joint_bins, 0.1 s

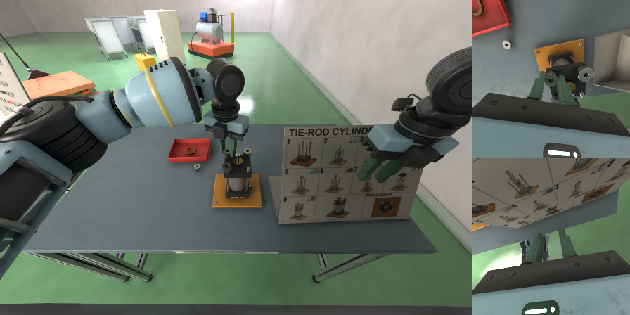R joints 123 65 -80 120 101 -102 -119, 417 -309 220, 0 1 -100, -9 -100 -1, 30. L joints 118 12 -84 76 90 -97 -139, 551 29 174, 0 0 -100, -40 -91 0, 25. Torso joints 415. Base. Head 0 45. Camera 191 0 504, 71 0 -71, 0 -100 0

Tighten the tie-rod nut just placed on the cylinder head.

128 128 128 128 128 128 128 70 128 128 128 128 128 128 128 0 128 128 128 128 128 128
